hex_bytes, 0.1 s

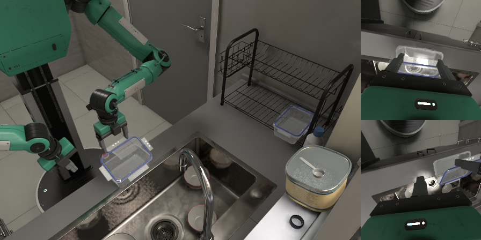R -395 813 630, 21 96 20, 69 -29 66, 0. L -272 831 765, 1 100 -1, 72 -1 70, 91. Camera 963, -1 68 73, 100 2 0

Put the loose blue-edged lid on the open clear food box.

800800800800800800FFF81680382E8008008005D7
